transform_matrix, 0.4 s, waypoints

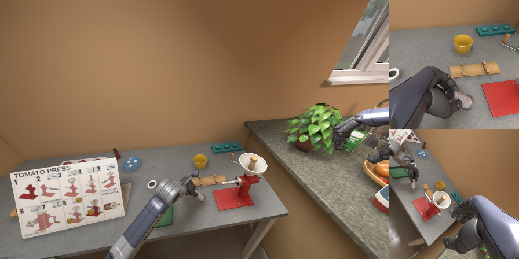R 404 -364 506, 0 0 -100, 76 65 0, 42, tips 15 18 124, 21 76 125, 4 75 126, -12 76 122, -28 78 109. L 492 45 120, 7 -55 -83, -89 -41 19, 16, tips 15 -33 124, 21 -64 125, 3 -65 126, -13 -60 122, -28 -61 110. Base. Camera 122 8 723, 84 9 -54, 11 -99 0
right matrix: -0.647 0.762 -0.001 0.404 0.762 0.647 0.002 -0.364 0.003 0.000 -1.000 0.506; gripper: 0.042; thumb: 0.015 0.018 0.124; index: 0.021 0.076 0.125; middle: 0.004 0.075 0.126; ring: -0.012 0.076 0.122; little: -0.028 0.078 0.109
left matrix: 0.445 -0.893 0.071 0.492 -0.730 -0.408 -0.549 0.045 0.519 0.192 -0.833 0.120; gripper: 0.016; thumb: 0.015 -0.033 0.124; index: 0.021 -0.064 0.125; middle: 0.003 -0.065 0.126; ring: -0.013 -0.060 0.122; little: -0.028 -0.061 0.110
base: 0.000 0.000 0.000

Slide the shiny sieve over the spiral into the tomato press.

right matrix: -0.647 0.762 -0.001 0.404 0.762 0.647 0.002 -0.364 0.002 0.000 -1.000 0.506; middle: 0.003 0.076 0.126; ring: -0.012 0.075 0.121
left matrix: 0.481 -0.867 0.130 0.496 -0.504 -0.395 -0.768 0.034 0.717 0.304 -0.627 0.130; gripper: 0.002; thumb: 0.017 -0.053 0.117; index: 0.020 -0.051 0.121; middle: 0.005 -0.058 0.122; little: -0.028 -0.062 0.110
